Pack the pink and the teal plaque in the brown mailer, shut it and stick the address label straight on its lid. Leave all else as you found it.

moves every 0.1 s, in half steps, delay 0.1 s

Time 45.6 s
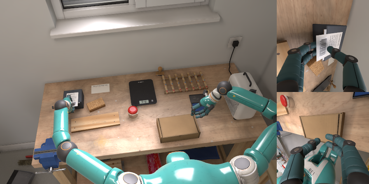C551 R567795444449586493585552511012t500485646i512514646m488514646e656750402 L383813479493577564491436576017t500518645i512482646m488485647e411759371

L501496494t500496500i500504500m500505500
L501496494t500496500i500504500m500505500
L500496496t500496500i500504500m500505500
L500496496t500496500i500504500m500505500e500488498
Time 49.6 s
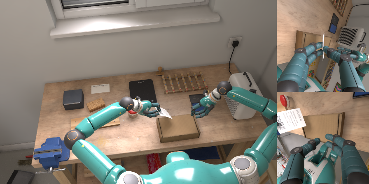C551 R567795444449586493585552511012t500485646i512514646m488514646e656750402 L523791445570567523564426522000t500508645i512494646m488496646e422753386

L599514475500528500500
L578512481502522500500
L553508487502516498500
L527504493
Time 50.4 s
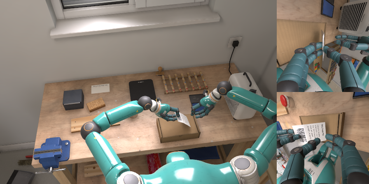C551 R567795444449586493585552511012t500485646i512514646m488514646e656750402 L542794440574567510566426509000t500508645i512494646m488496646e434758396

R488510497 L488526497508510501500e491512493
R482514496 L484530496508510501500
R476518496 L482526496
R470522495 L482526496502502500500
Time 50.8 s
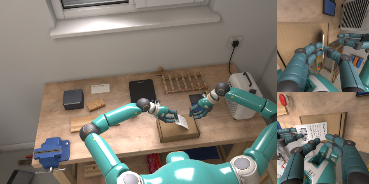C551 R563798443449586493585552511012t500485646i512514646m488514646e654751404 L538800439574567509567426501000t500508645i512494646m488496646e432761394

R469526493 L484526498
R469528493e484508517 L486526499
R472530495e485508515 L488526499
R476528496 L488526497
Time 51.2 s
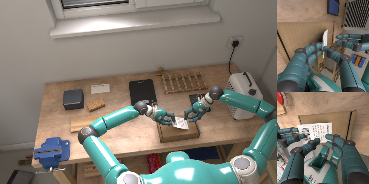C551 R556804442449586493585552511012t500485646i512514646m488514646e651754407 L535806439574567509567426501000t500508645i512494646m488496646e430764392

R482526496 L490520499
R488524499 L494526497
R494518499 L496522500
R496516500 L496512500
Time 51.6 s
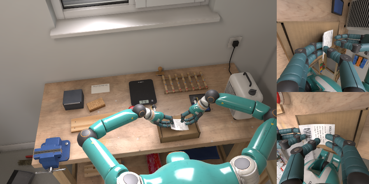C551 R554809442449586493585552511012t500485646i512514646m488514646e649756409 L534810438574567509567426501000t500508645i512494646m488496646e429767391

R498518500 L498504500
R500520500
R498518500
R498510500
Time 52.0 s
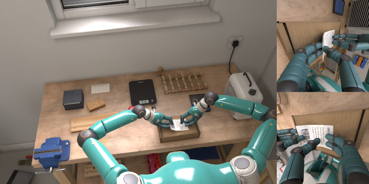C551 R554812442449586493585552511011t500485646i512513645m488514646e649758409 L534811438574567509567426501000t500508645i512494646m488496647e429767391

Ri500501501
Ri500502502m500501501
Ri500503502
hold
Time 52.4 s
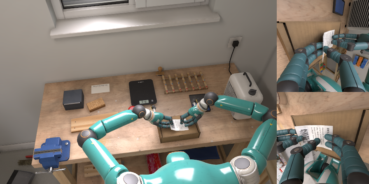C551 R554813442449586493585552511010t500485646i512512646m488513646e649758409 L534811438574567509567426501000t500508645i512494646m488496647e429767391

Ri500505502m500502501
hold
Rm500503502 L500498500
Ri500506503
hold
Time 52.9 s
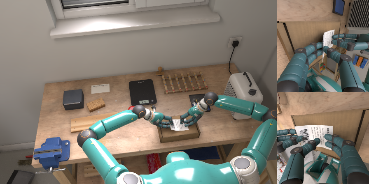C551 R554812442449586493585552511011t500485646i512512646m488513646e649758409 L534810438574567509567426501000t500508645i512494646m488496647e429767391

Ri500507503m500504502
Rm500504501
Ri500507502 Lt500494497i500504498m500505497
Ri500508502 Lt500499500i500501500m500501500
Rm500504501 Lt500502500i500498500m500499500
Lt500503500i500497500m500497500
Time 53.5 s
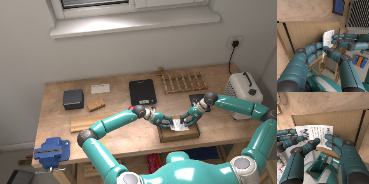C551 R554812442449586493585552511011t500485646i512513646m488514647e649758409 L534810438574567509567426501000t500508645i512493646m488495647e429767391

Ri500508503 Lt500504500i500496500m500496500
Rm500504501 Lt500506500i500494500m500490500
Ri500509503 Li500494500m500490500
Lm500491500
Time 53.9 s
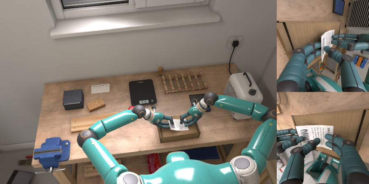C551 R554812442449586494585552511012t500485646i512513646m488514647e649758409 L534810438574567509567426501010t500514645i512487646m488488647e429767391

Li500497500m500493499
Lm500495500
Ri500510503
Li500501500
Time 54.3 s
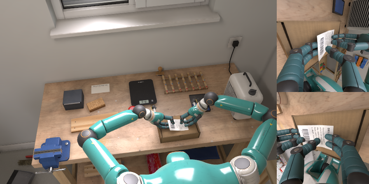C551 R553812442449585494585552511012t500485646i512513646m488514647e649758409 L534810438574567509567426501015t500516645i512483647m488483646e429767391

Lm500498500
Li500502500m500499500
L490498501m500501500
Ri500510503 L476494500i500502500m500503500
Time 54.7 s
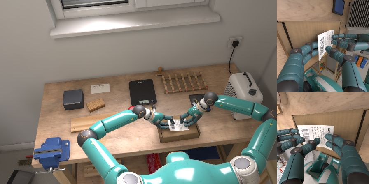C551 R553812442449586494585552511012t500485646i512514646m488515647e649758409 L534810438574567509567426501015t500516645i512484647m488482646e428767391

Ri500511503 L462490496m500503500
L454490496500500502500
L463494510497498514500
L483498532489492531500
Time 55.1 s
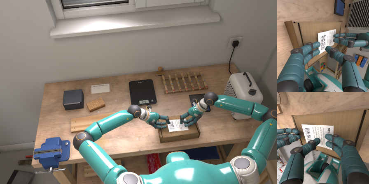C551 R553812442449586494585552511013t500485646i512514647m488515647e649758409 L524809438571570509570429502013t500516645i512486647m488485646e424764387

L498500542488490537500
Rm500502501 L504508537491492533500
L504516524494494524500
L501522510
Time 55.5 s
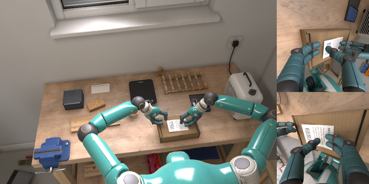C551 R553812442448585494585552511013t500485646i512514646m488515647e649758409 L524810445553584507584446511013t500516645i512486647m488485646e434757396

R494508497 L500520502
R476508496i500511503m500502501
R460510494 Li500498501
R452510493
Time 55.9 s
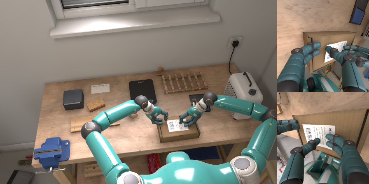C551 R549812441449586494585552511014t500485646i512516647m488516647e646759411 L524813446551586508585448512012t500516645i512488646m488486646e434757396

R452510493 Li500497501m500499501
R452510493i500509503m500501500
R451512491i500508503m500501500 Li500496501
R451512491m500500499
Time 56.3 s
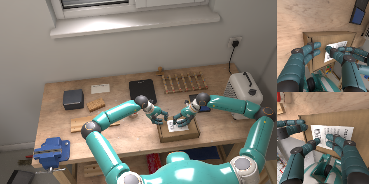C551 R539812440449586494585551511014t500485646i512516646m488516647e639760416 L524813446551586508585448512011t500516645i512488646m488487646e434757396

R452510493m500499500 Li500495502
R452510493i500508503
R464510495e471500513 Li500494502m500498501
R482510496
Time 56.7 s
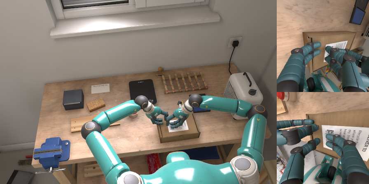C551 R531812439449586494585551511013t500485646i512515646m488515647e632760420 L524812446551586508585448512012t500516645i512487646m488486646e434757396

Ri500508503 Li500494502m500498501
Ri500507503 Lm500498501
Li500494502
R498498500t500491500i500517503m500508500 L498496500t500509500i500484502m500488501
R500478500t500483500i500528502m500516500 L498480500t500517500i500473501m500477500
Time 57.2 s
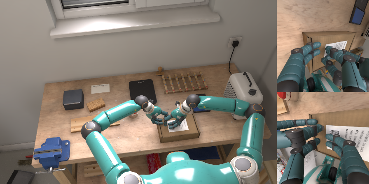C551 R530812438449586494585552511013t500484646i512515647m488515647e631759420 L524812446551586507585448512013t500516645i512486646m488486647e434757396

R520458500500500498500t500483500i500532500m500517500 L493462491500500502500t500517500i500469499m500475499
R554448499505500494500i500525498 L484446476503500506500i500479499m500488499e483454486
R581452496507500493500i500501498 L474438461505500511500i500498499m500498500
R593460495507500493500i500490499 L463442450505500513500i500508500m500503500
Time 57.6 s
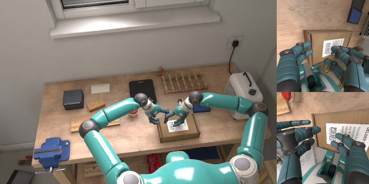C551 R541802438452588496587548513055t500467646i512546647m488532647e639753416 L520801441547588510587452511056t500533646i512458646m488464647e431748393

R595464495507500493500i500488500 L459448448507500515500
R597466497507500491500i500492500 L459452448507498515500i500506500
R597466497507500491500 L464458454505498513500m500501500
R595466495507500491500 L473470465503500508500
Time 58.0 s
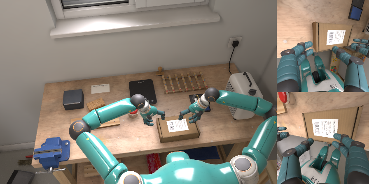C551 R562794437457590502589542515050t500466646i512534647m488533647e654746404 L511790430538591515592461509051t500534645i512466647m488466647e424739385

R583470498505500492500 L484482480501500506500
R562478498505500494500 L493494493
R538488500502500496500e517480471
R516496502e503486490
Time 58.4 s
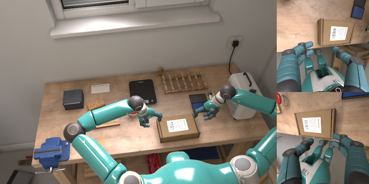C551 R576789437461592506591538517050t500466646i512533647m488533647e662741393 L509788428535592516593463509050t500534645i512467647m488467647e422737383

Re500498500
hold
hold
hold
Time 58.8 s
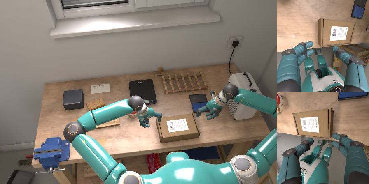C551 R577788437461592505591538516050t500466646i512533647m488533647e662740393 L509788428535592516593463509050t500534645i512467647m488467647e422737383

hold
hold
hold
hold
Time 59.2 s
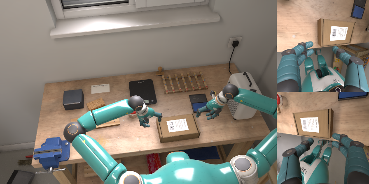C551 R577788437461592505591537517050t500466646i512533647m488533647e662740393 L509788428535592516593463509050t500534645i512467647m488467647e422737383

hold
hold
hold
hold
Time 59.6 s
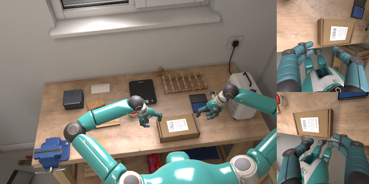C551 R577788437461592505591537516050t500466646i512533647m488533647e662740393 L509788428535592516593463509050t500534645i512467647m488467647e422737383

done
